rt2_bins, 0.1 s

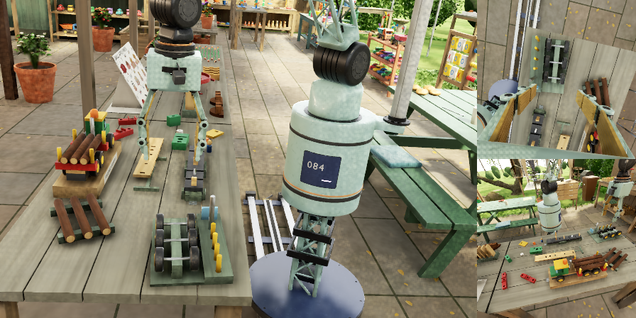R 613 -309 246, 0 -1 -100, 45 -89 1, 109. Base. Camera 1505 147 667, -87 -28 -40, -33 94 7

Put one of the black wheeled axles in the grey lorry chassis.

0 128 128 128 128 128 128 97 127 128 129
